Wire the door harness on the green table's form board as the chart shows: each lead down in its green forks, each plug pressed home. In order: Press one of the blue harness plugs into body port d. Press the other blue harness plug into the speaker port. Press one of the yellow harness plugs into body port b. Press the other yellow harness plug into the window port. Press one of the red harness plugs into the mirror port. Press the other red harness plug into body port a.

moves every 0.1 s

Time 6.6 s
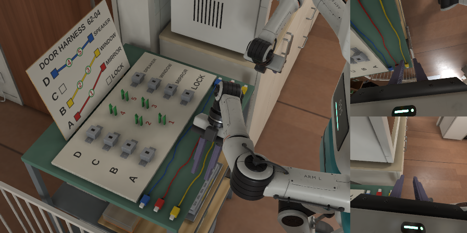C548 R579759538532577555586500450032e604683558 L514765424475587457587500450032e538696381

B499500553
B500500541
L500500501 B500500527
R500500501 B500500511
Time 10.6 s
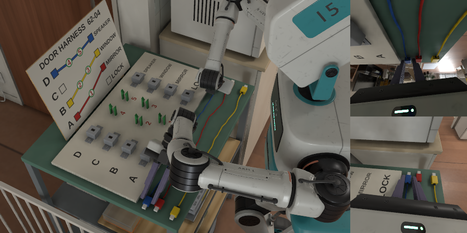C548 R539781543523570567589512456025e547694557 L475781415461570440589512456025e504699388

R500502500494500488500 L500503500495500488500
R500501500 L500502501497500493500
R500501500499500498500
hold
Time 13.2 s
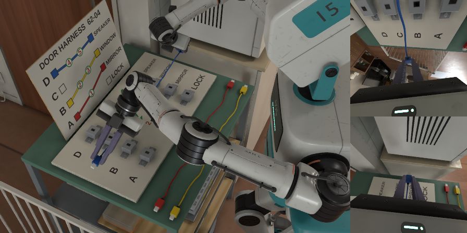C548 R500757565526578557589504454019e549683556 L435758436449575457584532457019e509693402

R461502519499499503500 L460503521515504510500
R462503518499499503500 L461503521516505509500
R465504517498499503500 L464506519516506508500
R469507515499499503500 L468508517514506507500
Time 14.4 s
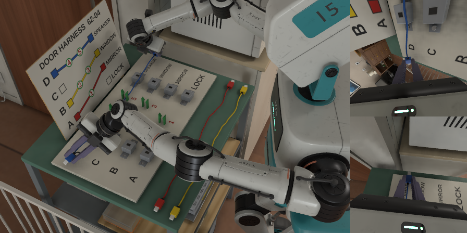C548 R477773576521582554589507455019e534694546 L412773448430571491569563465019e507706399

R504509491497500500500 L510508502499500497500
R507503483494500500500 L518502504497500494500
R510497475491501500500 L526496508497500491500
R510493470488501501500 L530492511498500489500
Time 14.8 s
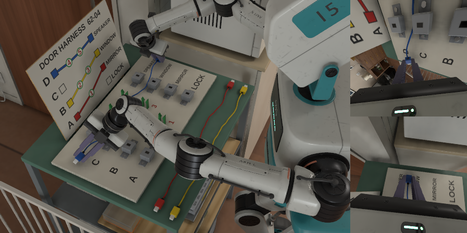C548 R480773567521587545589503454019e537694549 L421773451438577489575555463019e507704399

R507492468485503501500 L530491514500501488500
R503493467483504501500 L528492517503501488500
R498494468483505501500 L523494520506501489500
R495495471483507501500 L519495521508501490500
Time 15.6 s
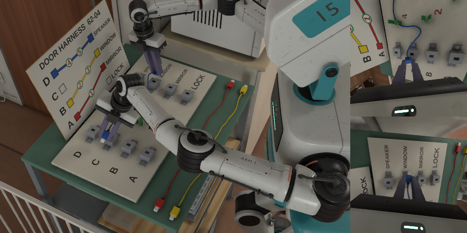C548 R479768543520598496581481444019e540694551 L439768467463592507587538469019e508700401

R491495474483506505500 L513496518509501493500
R490496476484504507500 L510496514507500494500
R489497478486502509500 L507497509504500496500
R487497479487502512500 L504498505502500498500
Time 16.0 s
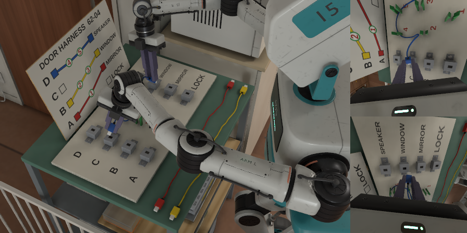C548 R474766532509596472580476444019e543697554 L443766473471594517590533473019e508700401

R486498480487501514500 L501498502
R486498482488501515500 L500498501
R486499485489501515500 L500498500
R486498490489500515500 L500498500
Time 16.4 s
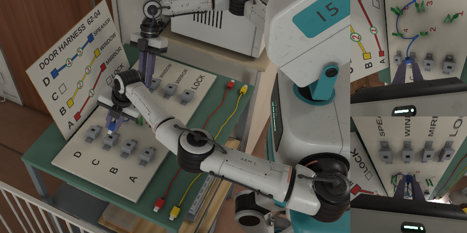C548 R467765523486588454584485447019e551701560 L444765474471594517591533473019e508700402

R487499501489499513500
R489500514491498512500 L500499500
R490502529493497511500
R491502539494497510500
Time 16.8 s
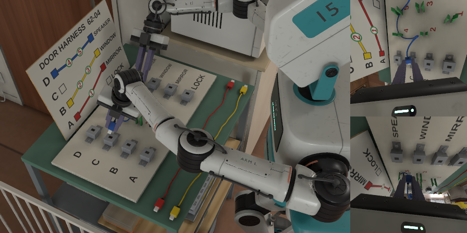C548 R462766532473577442587494452019e555706562 L444765474471594517591533473019e508700402

R493503540495497508500
R495503535496497507500
R496502526498498505500
R497501517499499503500
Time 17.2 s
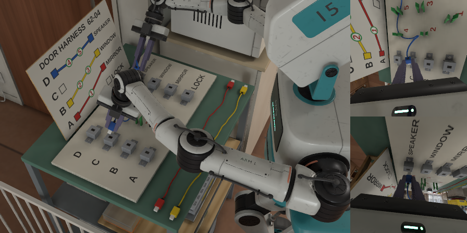C548 R460766546469571437589499455019e551710559 L444765474471594517591533473019e508700402

R498500508
hold
R500500500
hold
hold
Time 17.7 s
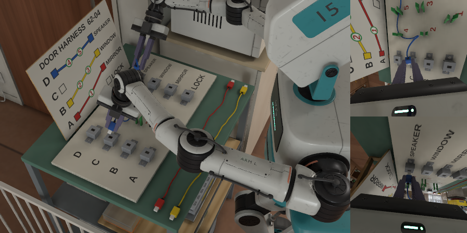C548 R460767547469571437589500455019e549710558 L444765474471594517591533473019e508700402

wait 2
R500501501
R499503501500500501500
R499504500
R500505500
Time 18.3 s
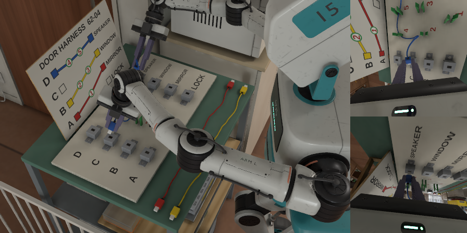C548 R460767547468571437589500455019e549711558 L444765474471594517591533473019e508700402

R500506500
R500507500
R500509500
R500512501
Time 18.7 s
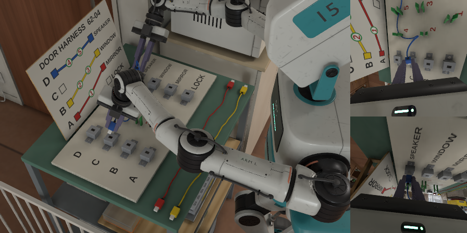C548 R460770547468570436589501455019e548712558 L444765474471594517591533473019e508700402

R500513501
R500513501
R500514501
hold
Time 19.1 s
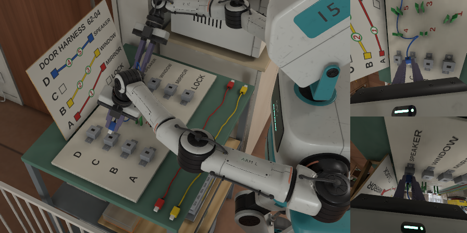C548 R460771547467569436589501455019e548713557 L444764474471594518591533473019e508700402

hold
hold
R500507501
R500504501
R500501501e500494502
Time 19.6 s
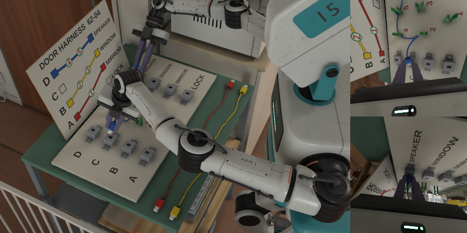C548 R460772547468570436589500455019e548713557 L444765474471594517591533473019e508700402

R500499501
R500498501
hold
hold
R500501501
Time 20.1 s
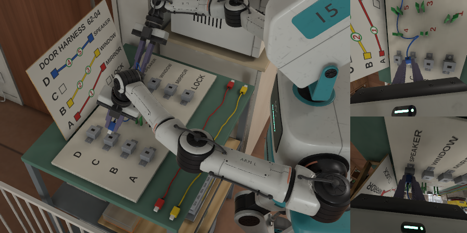C548 R460772547468571437589500455019e548711558 L444765474471594517591533473019e508700402

R500503501500500500513
hold
hold
R500503500
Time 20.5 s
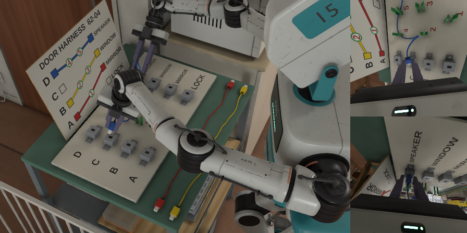C548 R460772547468570437589500455032e548712557 L444765474471594517591533473019e508700402

hold
R501498501502500499500
R502495504504500497500
R503491507506500495500
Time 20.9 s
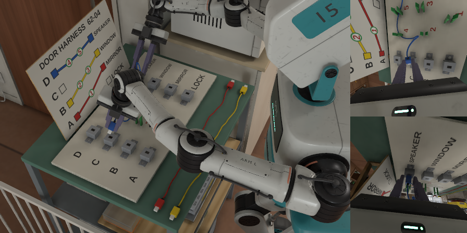C548 R460772548470573439589500455032e548710558 L444765474471594517591533473019e508700402

R504489509509500494500
R507488510512500492500
R510488512514500491500
R512490512516499491500
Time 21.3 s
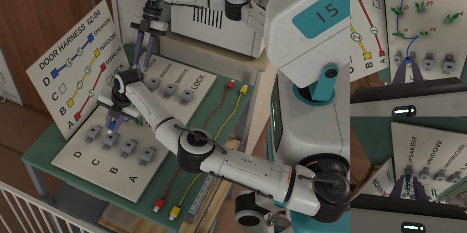C548 R463767552478585452589497455032e548704558 L444765474471594517591533473019e508700402

R514493512516499492500
R515496511516500493500
R517498510517500493500
R519497507517500493500
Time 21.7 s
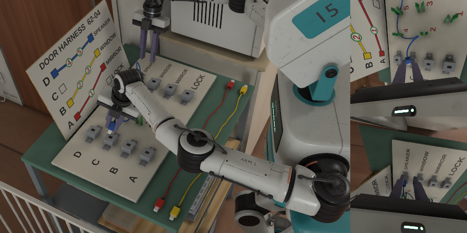C548 R470764557489596475589499455032e551697560 L444765474471594517591533473019e508700402

R521496505517500494500
R523496503517500495500
R526495499517501495500
R528493495517501496500
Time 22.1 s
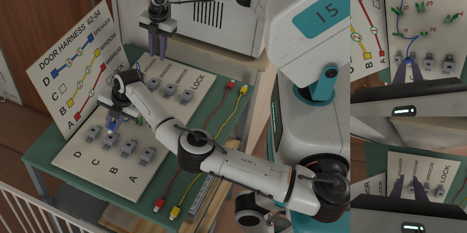C548 R480763558496600502589504454032e557694563 L444765474471594517591533473019e508700402

R531492492517501497500
R532492491517502497500
R531492491516502497500
R527492491514501497500e502493500
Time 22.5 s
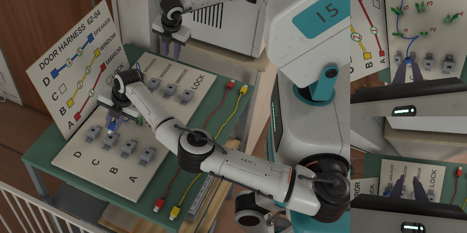C548 R493759555499596528588514455032e563692565 L444765474471594517591533473019e508700402

R523493493512501497500
R516496495509501497500
R511498496506501498500
hold
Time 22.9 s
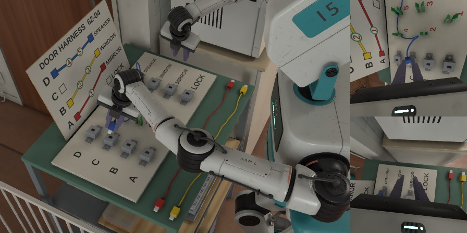C548 R501757553502591542588518456032e563690565 L444765474471594517591533473019e508700402

hold
R500500500
hold
hold
R499500499 L500500499
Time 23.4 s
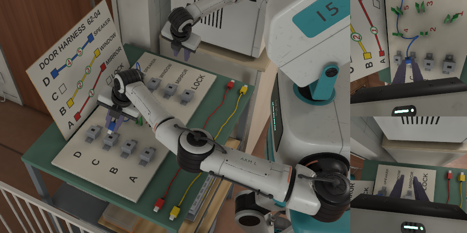C548 R501756552503591542588518456032e563690564 L444765474471594517591533473019e508700402

R499500499500499500500 B499500498
R499500499 L499500498 B499500496
R499500499 L500500498 B500500495
R497500498 L499500497 B500500495
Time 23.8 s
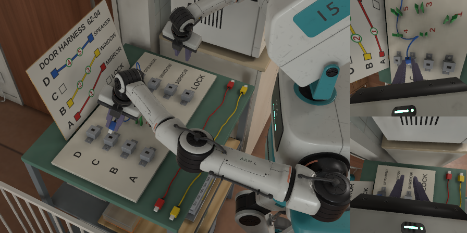C548 R502756553503591542588518456032e564690565 L444765474471594518590533472019e507700401

R495501497500499500500 L498500495500499500500 B500500493
R495500496 L498500494 B500500492
R495500495500499500500 L498500493500498500500 B500500490
R494500495500498500500 L498500492 B500500489
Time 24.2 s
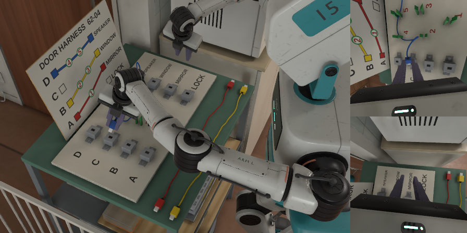C548 R503757553503591542587518454032e565689564 L444765476471594518590533472019e506699401

R493500494500498500500 L498500490500498500500 B500500488
R491500493500498500500 L497500489500498500500 B500500487
R490500492500497500500 L496500487500498500500 B500500486
R489500492500497500500 L495500486500497500500 B500500485
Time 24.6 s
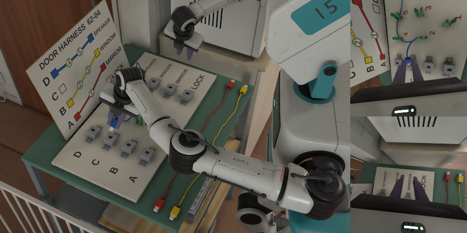C548 R504756554504591542587518454032e566689564 L445765477471594518590533471019e503699400

R488500491500497500500 L496500485500497500500 B500500484
R488500491500497500500 L496500484500497500500 B500500483
R487500490500497500500 L495500484500497499500 B500500482
R486500489500497500500 L495500483500497499500 B500500481
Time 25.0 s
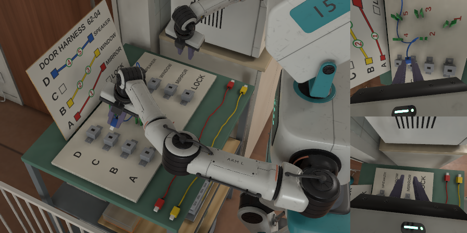C548 R505756555504591542587517454032e568688563 L445765478472594519590533470019e499698399

R485500489500497500500 L495500482500497500500 B500500480
R484500488500496500500 L494500480500496500500 B500500480
R483500487500496500500 L494500479500496500500 B500500479
R483500487500496500500 L494500479500496500500 B500500478
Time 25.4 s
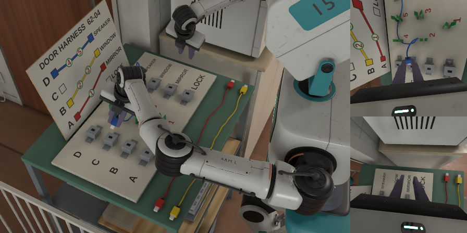C548 R506757556505591542586517453032e569687562 L445765479472594519589533470019e494698397

R483500487500496500500e485495491 L493500479499496500500 B500500477
R482500486500496501500 L493500477499496500500 B500500477
R481499486500495501500 L493500476500496500500 B500500477
R480500485500495500500 L493500476500495499500 B500500477
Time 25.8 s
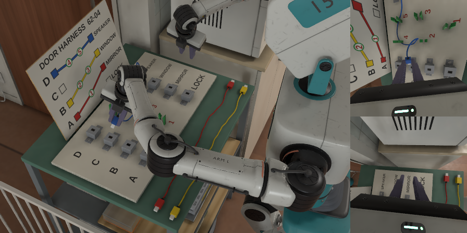C548 R507756556505591542586518452032e571685560 L446765480472594519589533469019e490697396

R480500485500495500500 L493500476500495499500 B500500476
R480500485500495500500 L492500475500495500500 B500500476
R480500485500495500500 L492500475500495500500 B500500476
R480500485500495501500 L492500475499495500500 B500500475
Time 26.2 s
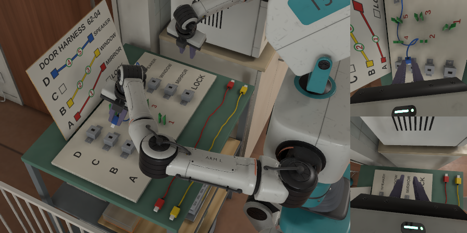C548 R507756556505591542586517452032e572685557 L446765480472594519589533469019e486696395

R480500485500495501500 L492500475499496500500 B500500475
R480500485500496500500 L493500475500496500500 B500500475
R479500484500496500500 L493500474500495500500 B500500476
R479500484500495500500 L492500474500495499500 B500500476
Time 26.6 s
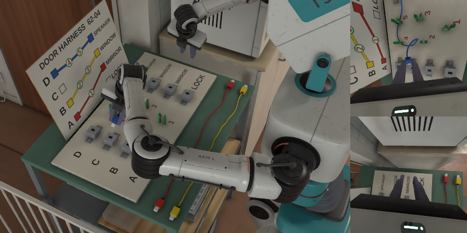C548 R507756557505591542586517452032e574686554 L446765481472594519589533469019e481696395

R479500485500495500500 L492500474500495499500 B500500476
R480500485500495501500 L492500475500495500500 B500500476
R480500485500495501500 L493500475500495500500 B500500477
R480500485500495500500 L493500475500495500500 B500500478
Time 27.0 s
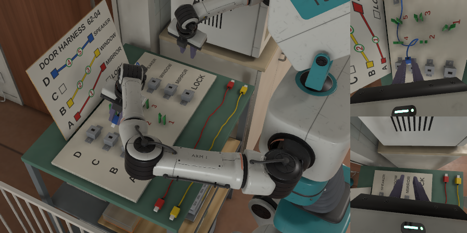C548 R507756557505591542586518452032e575686551 L446765481472594519589533469019e478696394

R480500485500495500500 L492500476499496500500 B500500478
R480500485500495500500 L492500477499496500500 B500500478
R481500486500496500500 L493500477500495500500 B500500479
R482500486500496500500 L493500477500496500500e500497480 B500500480
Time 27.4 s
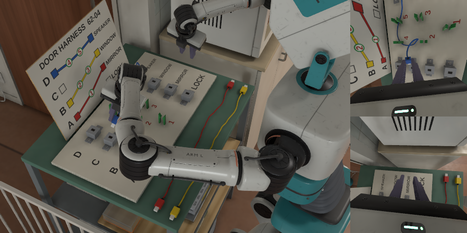C548 R507756556505591542586517452032e576687547 L446765481472594519589533469019e475696393

R482500487500496501500 L493500478500496500500e500497483 B500500481
R483500488500496501500 L494500479500496500500e500499483 B500500481
R484500488500496500500 L494501480500496500500e500501484 B500500482
R484500488500496500500 L494500481500496500500e500501485 B500500483
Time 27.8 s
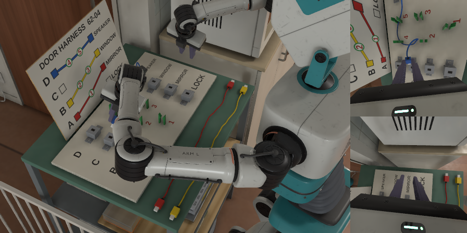C548 R507756556505591542586517452032e576687543 L446765480472594519589533469019e472695392

R485500488500496500500 L494500481500496499500e501498484 B500500484
R486500489500496500500e490499490 L495500482499497500500e501499485 B500500485
R486500490500497500500 L495500483499497500500e501500485 B500500487
R486499491500497501500 L495500484500497500500 B500500488
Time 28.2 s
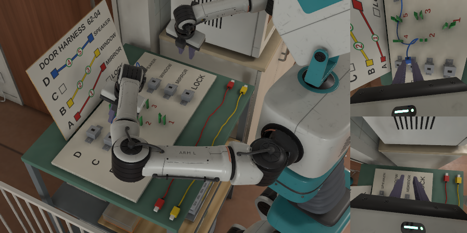C548 R506756555505591542587517453032e576687539 L445765479472594518589533470019e471695392

R488501491500497500500 L495501485500497500500 B500500488
R490500493500498500500 L496500487500497500500 B500500489
R491500493500498500500 L497500489500498500500 B500500491
R491500493500498501500 L496500489500498500500 B500500492
